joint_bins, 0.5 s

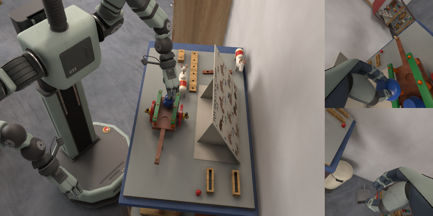R joints 139 79 45 124 55 16 -56, 469 -334 184, 8 0 -100, 99 9 8, 24, tips 13 21 105, 20 57 105, 6 58 105, -8 34 55. L joints 153 -11 -24 134 -44 11 -37, 441 183 201, 6 2 -100, -86 50 -4, 14, tips 12 -23 105, 20 -48 105, 5 -51 105, -8 -35 50. Torso joints 736. Base. Camera 963 -479 1171, -40 48 -78, 75 66 2

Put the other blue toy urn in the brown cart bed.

128 129 128 128 128 128 128 77 128 128 128 128 128 128 128 128 128 128 128 128 93 138 168 113 157 160 126 1 129 127 127 128 128 128 128 128 128 128 128 128 128 128 128 128
